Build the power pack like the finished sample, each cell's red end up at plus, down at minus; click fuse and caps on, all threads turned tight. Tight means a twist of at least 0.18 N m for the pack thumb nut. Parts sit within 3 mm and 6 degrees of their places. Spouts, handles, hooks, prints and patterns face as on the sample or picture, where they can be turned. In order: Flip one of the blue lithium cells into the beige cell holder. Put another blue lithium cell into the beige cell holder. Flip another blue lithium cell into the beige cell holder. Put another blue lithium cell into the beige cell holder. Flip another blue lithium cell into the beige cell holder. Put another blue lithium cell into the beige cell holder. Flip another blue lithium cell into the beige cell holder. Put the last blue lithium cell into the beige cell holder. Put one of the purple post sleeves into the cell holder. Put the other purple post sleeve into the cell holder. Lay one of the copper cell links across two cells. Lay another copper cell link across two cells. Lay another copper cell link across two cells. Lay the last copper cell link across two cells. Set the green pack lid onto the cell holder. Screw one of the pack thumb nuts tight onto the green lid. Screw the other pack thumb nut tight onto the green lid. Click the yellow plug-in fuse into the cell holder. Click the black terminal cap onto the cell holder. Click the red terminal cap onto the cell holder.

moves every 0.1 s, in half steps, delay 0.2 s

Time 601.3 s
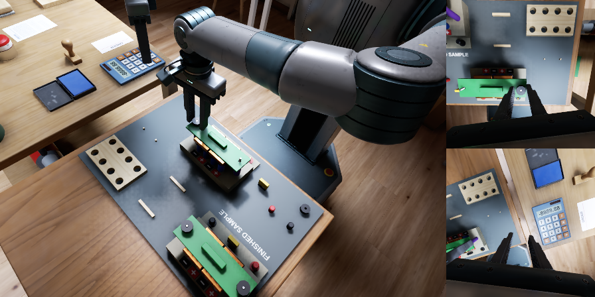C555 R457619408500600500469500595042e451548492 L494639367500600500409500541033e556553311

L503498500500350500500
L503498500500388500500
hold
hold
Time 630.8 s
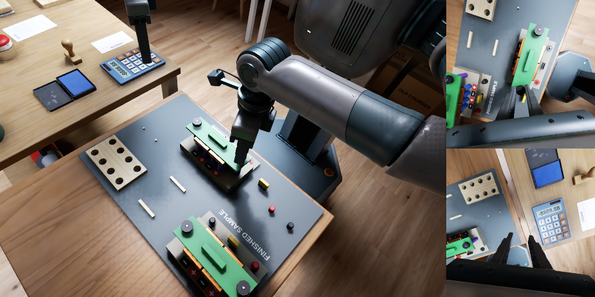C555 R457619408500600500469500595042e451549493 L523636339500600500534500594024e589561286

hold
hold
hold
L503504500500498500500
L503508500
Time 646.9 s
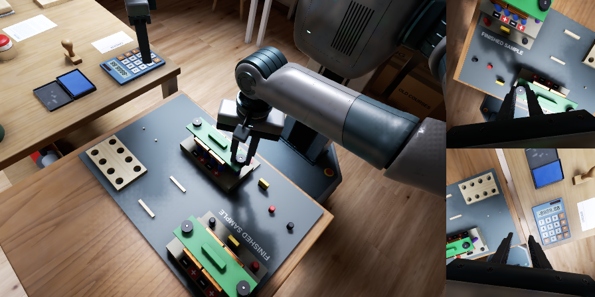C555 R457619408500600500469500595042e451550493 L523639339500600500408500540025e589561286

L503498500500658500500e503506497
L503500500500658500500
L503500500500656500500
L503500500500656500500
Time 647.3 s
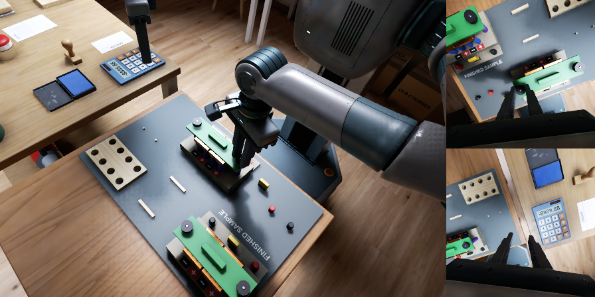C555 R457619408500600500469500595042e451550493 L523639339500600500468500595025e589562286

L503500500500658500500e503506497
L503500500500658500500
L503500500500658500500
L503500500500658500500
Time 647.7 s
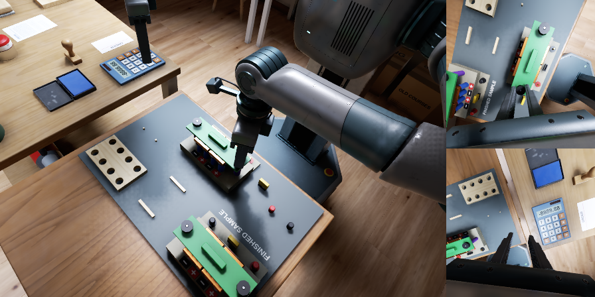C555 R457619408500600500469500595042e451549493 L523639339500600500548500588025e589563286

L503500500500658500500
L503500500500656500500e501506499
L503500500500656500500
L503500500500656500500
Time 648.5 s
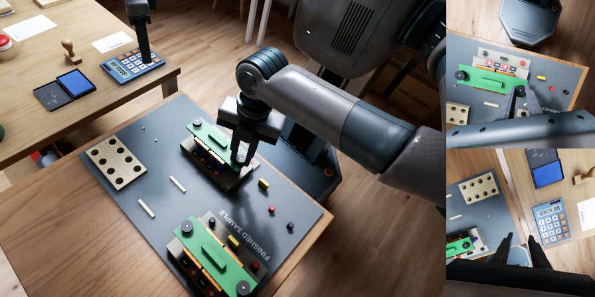C555 R457619408500600500469500595042e451550493 L523639339500600500583500444025e589566286

L503500500500658500500
L503500500500656500500
L503500500500656500500e496506502
L503500500500650500500
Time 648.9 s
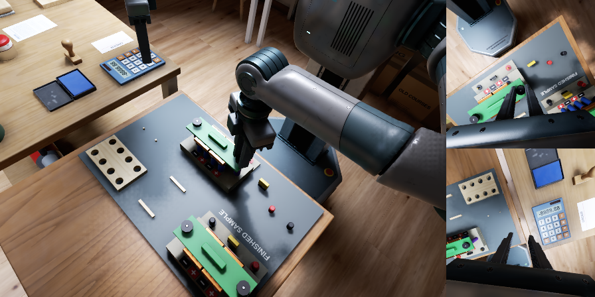C555 R457619408500600500469500595042e451550493 L523639339500600500513500401025e589567286

L503500500500612500500
hold
hold
L503500500500510500500
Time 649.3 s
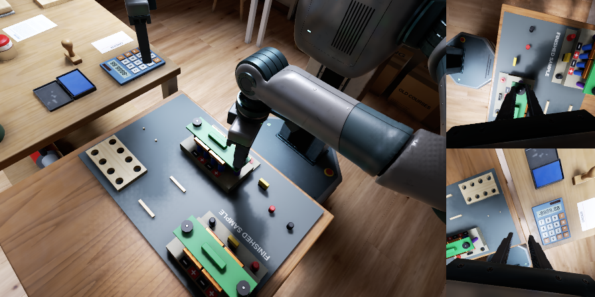C555 R457619408500600500469500595042e451549493 L523639339500600500450500413025e589567286

hold
hold
hold
L503500500500498500510
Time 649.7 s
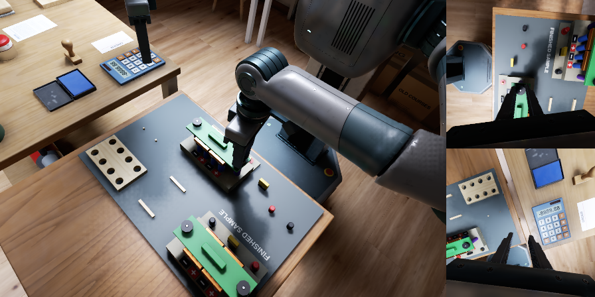C555 R457619408500600500469500595042e451549493 L523639339500600500446500416025e589567286

L503500500500498500508
hold
hold
L501496501499492501500
L501496501499454501500
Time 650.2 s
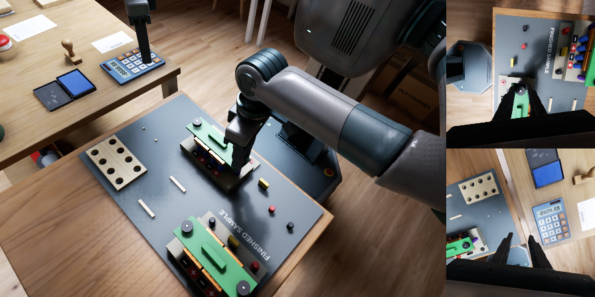C555 R457619408500600500469500595042e451549493 L523639338500600500447500415033e589567286

L503498500500410500500e500498500
L501498499500372500500
L501498499500354500500
L503498500500346500500e500494500
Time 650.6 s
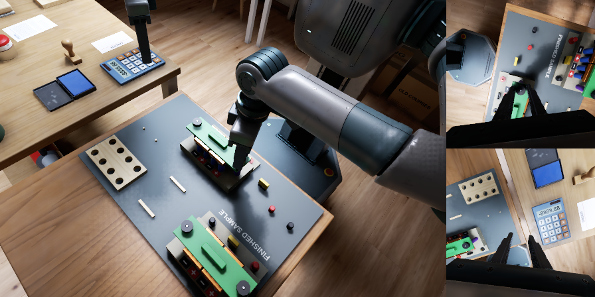C555 R457619408500600500469500595042e451549493 L523639339500600500479500402033e589567286

L503498500500344500500
L503498500501342501500
L503500500501342501500
L503500500500342500500e500496500
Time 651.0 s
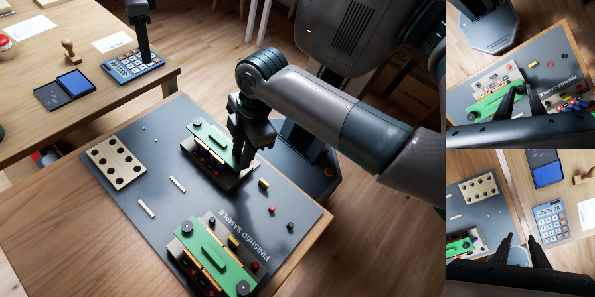C555 R457619408500600500469500595042e451549493 L523639338500600500557500418033e589566286

L503500500500344500500
L503498500500344500500
L501498501500344500500
L501498501501342501500e499496501
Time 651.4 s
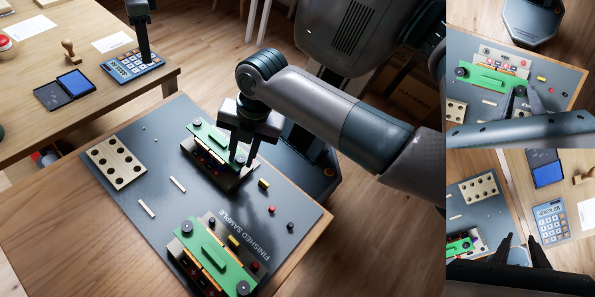C555 R457619408500600500469500595042e451549493 L523639338500600500599500488033e589565286

L503498500501342501500
L503498500500342500500
L503498500500342500500
L503498500500342500500e499492501
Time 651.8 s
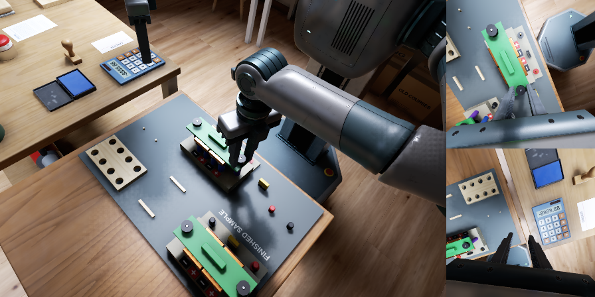C555 R457619408500600500469500595042e451549493 L523639338500600500576500565033e589564286

L503498500500344500500
L503498500500344500500
L503498500500344500500
L503498500500342500500
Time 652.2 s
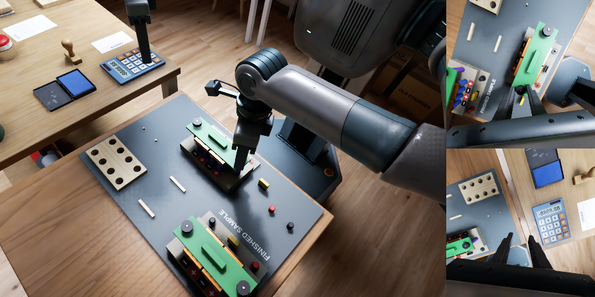C555 R457619408500600500469500595042e451549493 L523639338500600500503500600033e589563286

L503498500500342500500e499492501
L501498501500342500500
L501498501500344500500
L501500501500344500500
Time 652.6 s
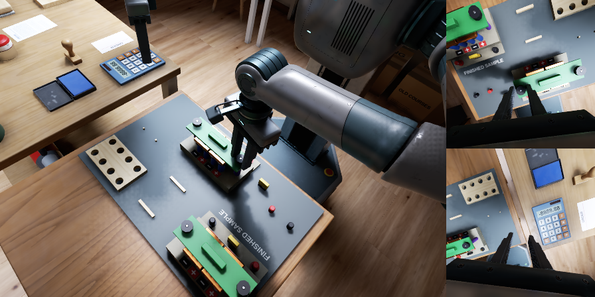C555 R457619408500600500469500595042e451549493 L523639338500600500428500569033e589562286

L503500500500344500500
L503498500500342500500e497490503
L503498500500350500500
L503498500500388500500
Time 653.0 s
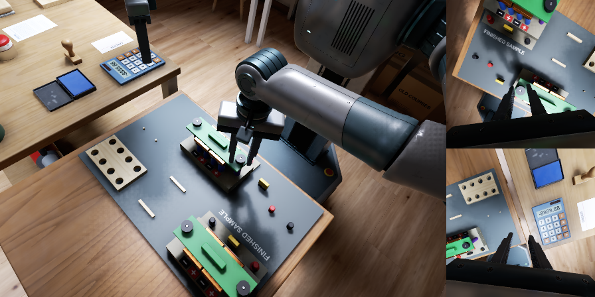C555 R457619408500600500469500595042e451549493 L523639338500600500400500493033e589562286

L503498500500434500500
hold
hold
hold
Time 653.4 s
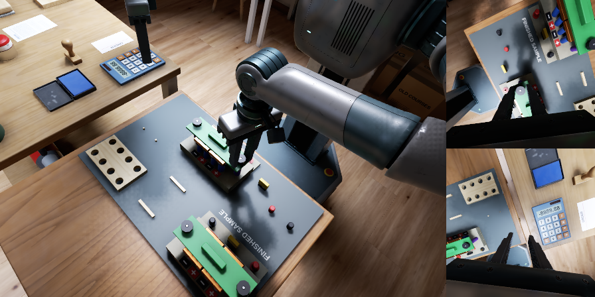C555 R457619408500600500469500595042e451549493 L523639338500600500415500448033e589560286

hold
L503498500500500500467
hold
hold
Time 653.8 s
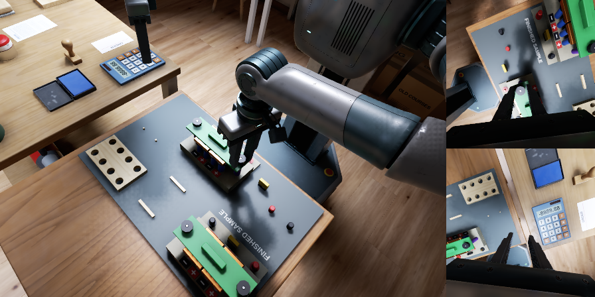C555 R457619408500600500469500595042e451549493 L523639338500600500415500447023e589560286

hold
L501498501500508500500
L501498501500546500500
L501498501500592500500
L503498500500628500500
L503498500499648501500e501506499
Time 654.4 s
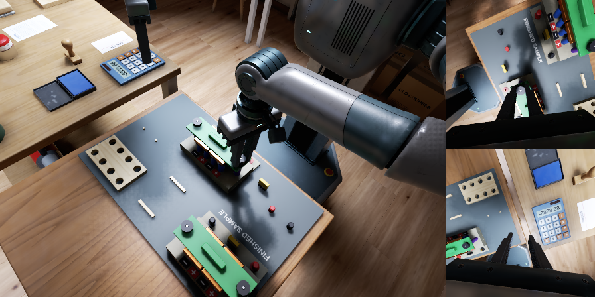C555 R457619408500600500469500595042e451549493 L523639338500600500410500456023e589561286

L503498500499654501500
L503498500500656500500
L503498500501656501500
L503498500501658501500
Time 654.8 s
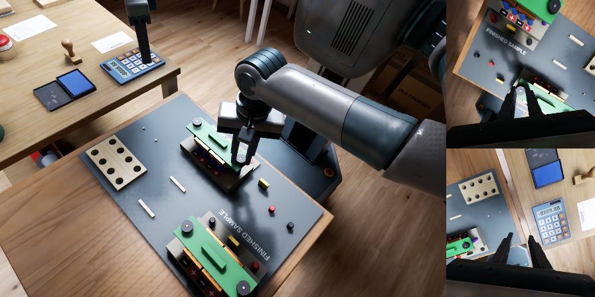C555 R457619408500600500469500595042e451549493 L523639338500600500405500530023e589562286

L503498500501658501500e501508499
L503500500500658500500
L503500500500656500500
L503500500500656500500
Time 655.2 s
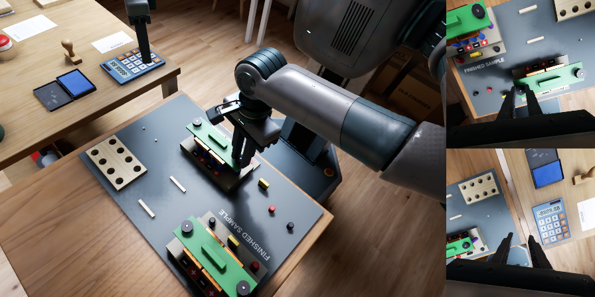C555 R457619408500600500469500595042e451549493 L523639338500600500458500591023e589563286

L503500500500656500500
L503500500500658500500e501506499
L503500500500658500500
L503500500500658500500
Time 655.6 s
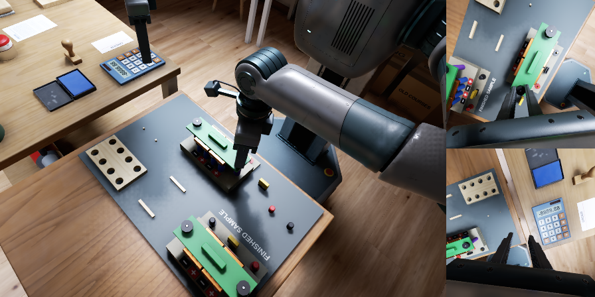C555 R457619408500600500469500595042e451549493 L523639339500600500539500592023e589564286

L503500500500658500500
L503500500500658500500
L503500500500658500500e500504500
L503500500500656500500
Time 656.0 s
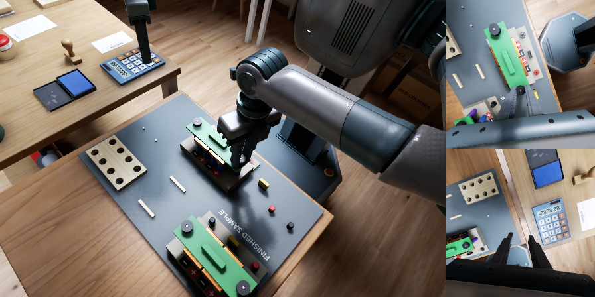C555 R457619408500600500469500595042e451549493 L523639339500600500594500533023e589565286

L501500499500656500500
L501500499499656499500
L501500499499658499500
L501500499499658499500e497504500
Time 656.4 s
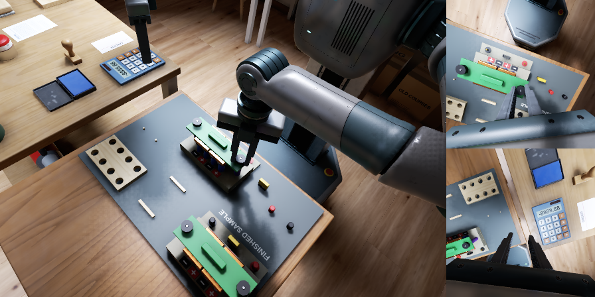C555 R457619408500600500469500595042e451549493 L523639339500600500588501453023e589566285

L501500499497658500500
L501500499499658501500
L501500499499658501500
L501500499499650501500
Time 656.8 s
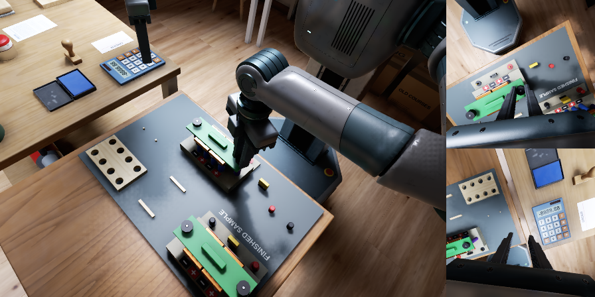C555 R457619408500600500469500595042e451549493 L523639339500600500524500403023e589567285

L501500499499610501500e500498500
L501500499499566501500
hold
hold
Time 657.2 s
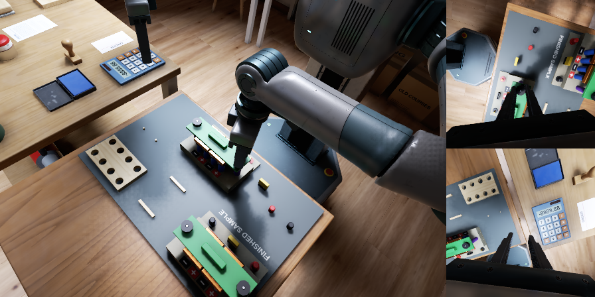C555 R457619408500600500469500595042e451549493 L523639338500600500453500412023e589567285

hold
L501500501500500500500
hold
hold
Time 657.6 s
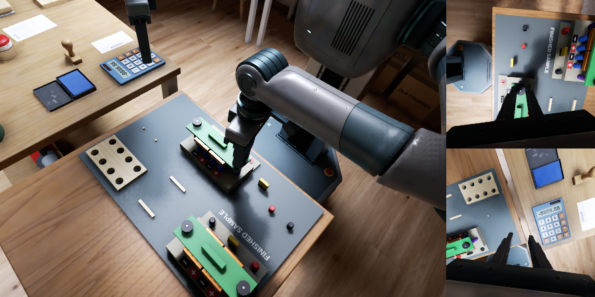C555 R457619408500600500469500595042e451549493 L523639338500600500446500416023e589566286

L503500500500500500510
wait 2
L503498500
L503498500500492500500
L501498501500454500500
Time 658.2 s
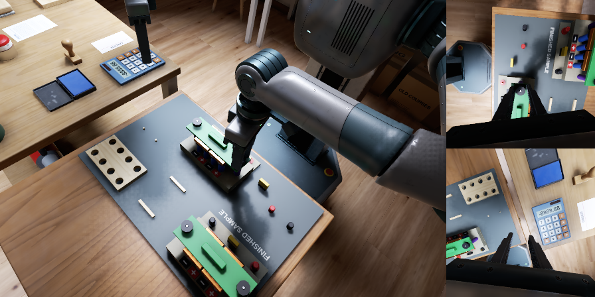C555 R457619408500600500469500595042e451549493 L523639338500600500446500416033e589566286

L501498501500410500500
L501498501500374500500
L503498500500356500500
L503498500500350500500
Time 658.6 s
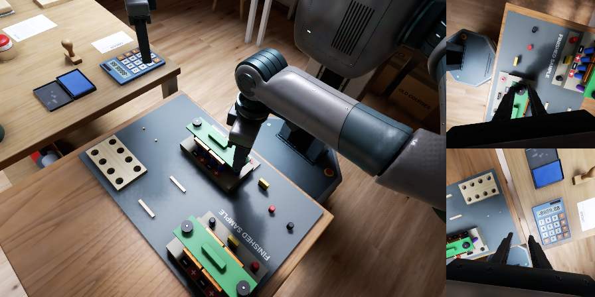C555 R457619408500600500469500595042e451549493 L523639339500600500479500402033e589567286

L503498500500348500500e500496500
L503498500500346500500
L503498500500346500500
L503498500500346500500
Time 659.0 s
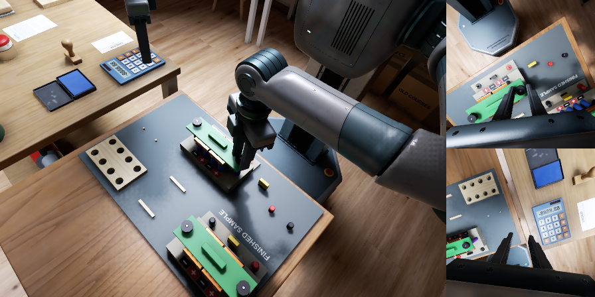C555 R457619408500600500469500595042e451549493 L523639338500600500555500417033e589566286

L503498500500346500500e500496500
L503498500500346500500
L503498500500346500500
L501498501499346501500
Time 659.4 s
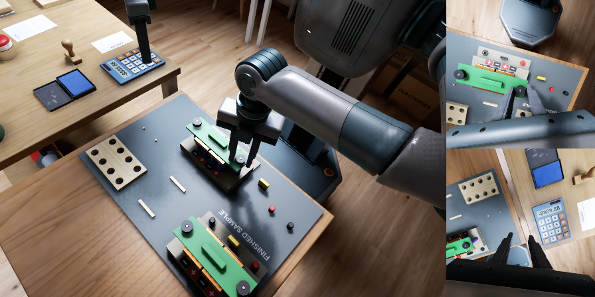C555 R457619408500600500469500595042e451549493 L523639338500600500599500484033e589565286

L501500501499346501500e500494500
L501500501499348501500
L503498500501348501500
L503498500501346501500
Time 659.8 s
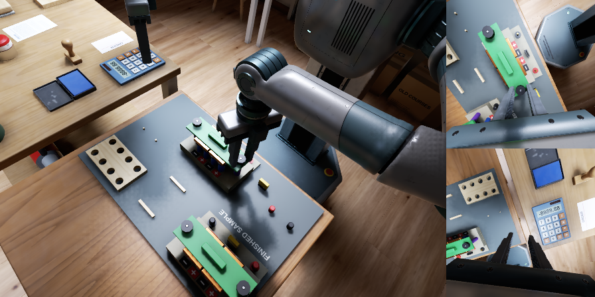C555 R457619408500600500469500595042e451549493 L523639339500600500580500561033e589565286

L501498499501346501500e499496501
L503498500500346500500
L503498500500346500500
L503498500500346500500
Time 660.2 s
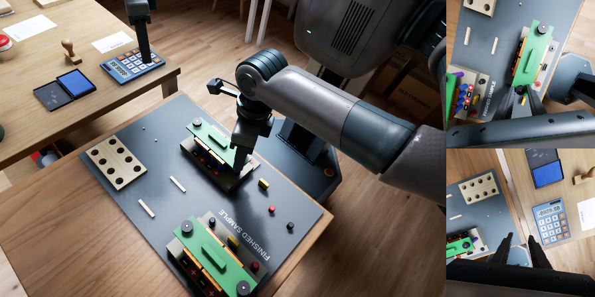C555 R457619408500600500469500595042e451549493 L523639338500600500511500599033e589564286

L503498500500346500500e499494501
L501498499500346500500
L503498500500346500500
L501498501500346500500
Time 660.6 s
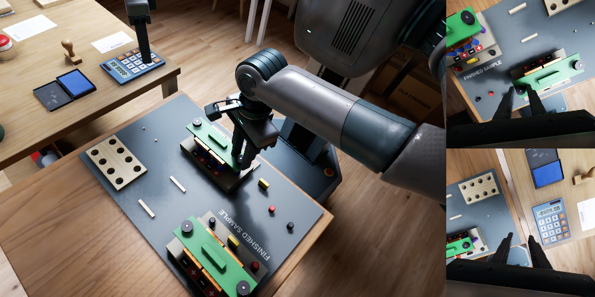C555 R457619408500600500469500595042e451549493 L523639338500600500435500576033e589563286

L503498500500348500500e499492501
L503500500500348500500
L503498500500354500500
L503498500500392500500
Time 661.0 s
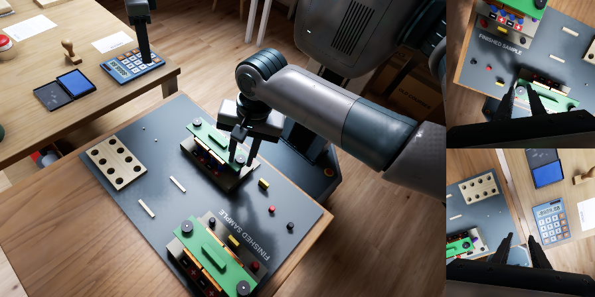C555 R457619408500600500469500595042e451549493 L523639338500600500400500505033e589562286

L503498500500436500500
L503498500500472500500
hold
hold
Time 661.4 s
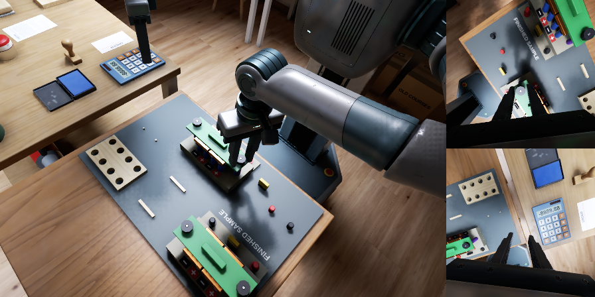C555 R457619408500600500469500595042e451549493 L523639338500600500409500459033e589561286

hold
L501498501500500500467
hold
hold
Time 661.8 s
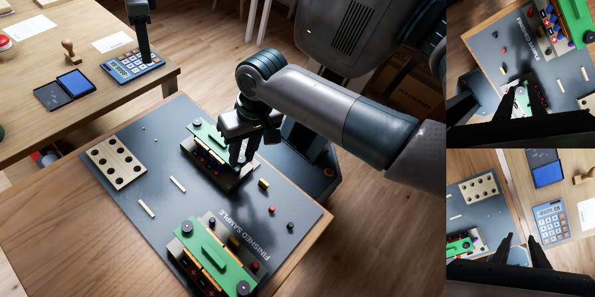C555 R457619408500600500469500595042e451549493 L523639338500600500409500458031e589561286

hold
L503498500500508500500
L503498500500544500500
L503500500500584500500e501502499
L503500500500618500500
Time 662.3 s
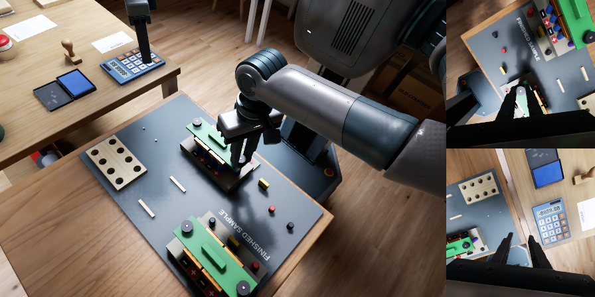C555 R457619408500600500469500595042e451549493 L523639338500600500409500460024e589561286

L503500500500636500500
L503500500500642500500
L503500500500644500500
L503500500500646500500e501506499
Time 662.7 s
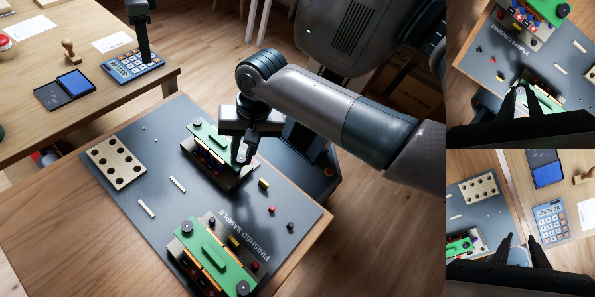C555 R457619408500600500469500595042e451549493 L523639338500600500402500518024e589562286

L503500500500646500500
L503500500500646500500
L503500500500646500500
L503500500500646500500
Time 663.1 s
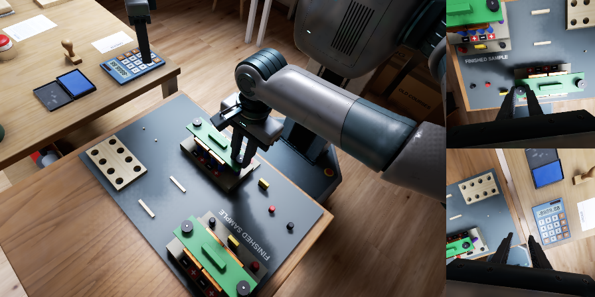C555 R457619408500600500469500595042e451550493 L523639338500600500442500581024e589563286

L503500500500646500500e501504499
L503500500500644500500
L503500500500644500500
L503500500500646500500
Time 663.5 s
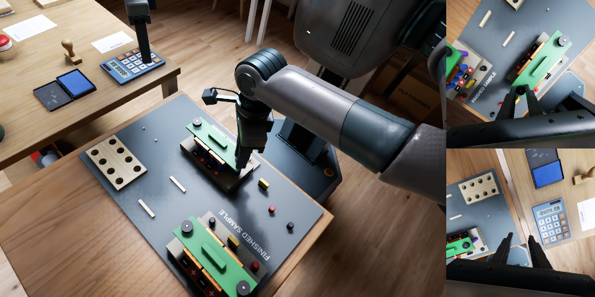C555 R457619408500600500469500595042e451550493 L523639339500600500515500599024e589564286

L503500500500646500500
L503500500500646500500e497506500
L503500500500646500500
L503500500500646500500
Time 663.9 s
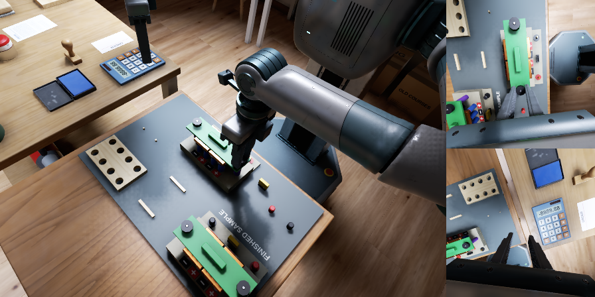C555 R457619408500600500469500595042e451550493 L523639339500600500580500561024e589565286

L503500500500646500500
L503500500500646500500
L501500499500646500500
L501500499500644500500e500504500
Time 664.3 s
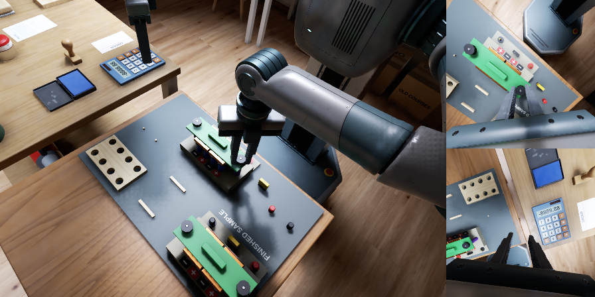C555 R457619408500600500469500595042e451549493 L523639339500600500599500488024e589566286

L501500499500644500500
L501500499500646500500
L503500500500640500500
L503500500500604500500
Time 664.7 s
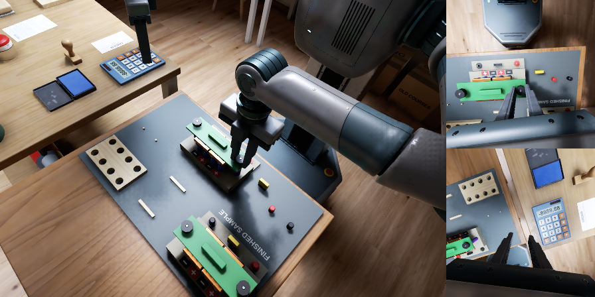C555 R457619408500600500469500595042e451549493 L523639338500600500563500422024e589566286

hold
hold
hold
hold
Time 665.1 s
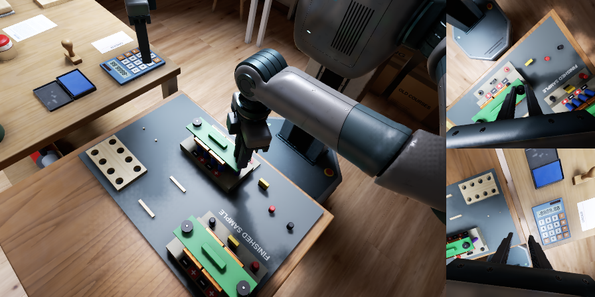C555 R457619408500600500469500595042e451549493 L523639338500600500516500401023e589567286

hold
L503500500500504500510
hold
hold
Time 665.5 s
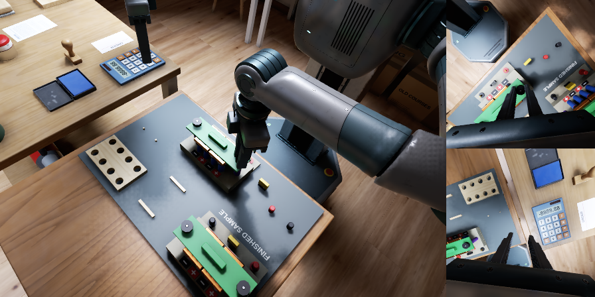C555 R457619408500600500469500595042e451549493 L523640338500600500514500401026e589567286

hold
L503496500
L503486500499496501500
L506474500499490501500e503480500
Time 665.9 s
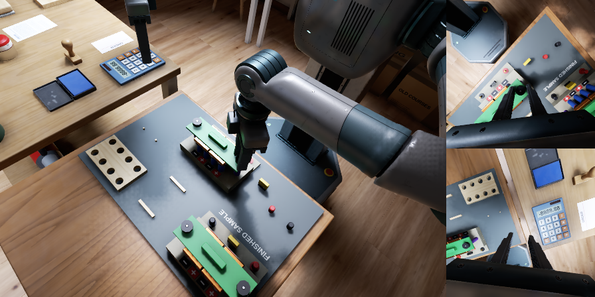C555 R457619408500600500469500595042e451549493 L523640338500600500513500401033e589567286

L510466498500480500500e507474498
L517464496500470500512
L529470492500460500500
L541478488500456500500
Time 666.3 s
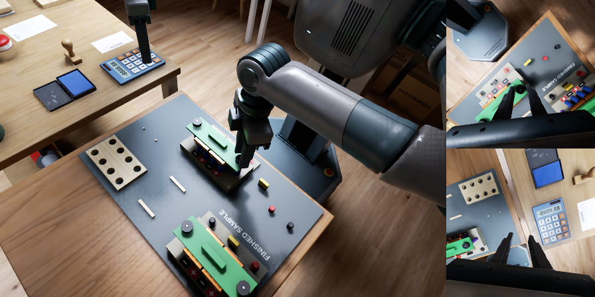C555 R457619408500600500469500595042e451549493 L524636338500600500521500402033e590564285

L555490485500452500500
L563500482500452500500
L567514480500452500500
L563528482500452500500
